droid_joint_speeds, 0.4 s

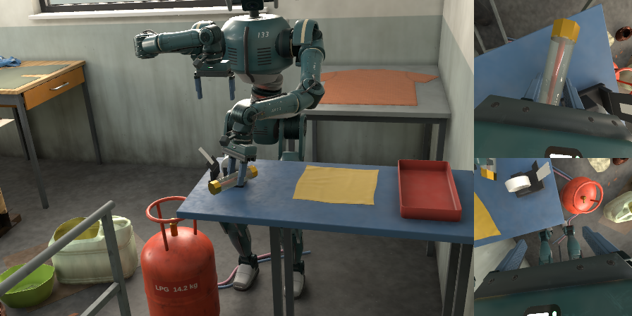R joints 100 20 -83 99 -79 99 -100, 416 -31 267, 0 0 -100, 0 -100 0, 110. L joints 67 13 -60 52 57 -79 1, 645 105 69, 22 -14 -96, -52 -85 0, 39. Torso joints 437. Base. Camera 1977 624 769, -86 -33 -40, -33 94 -7

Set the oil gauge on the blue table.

[0.00, 0.00, 0.00, 0.00, 0.00, 0.00, 0.00, 0.00, -0.34, 0.72, 0.16, 0.93, -0.01, -0.17, 0.48, 0.74, 0.000, 0.000, 0.000, 0.000]
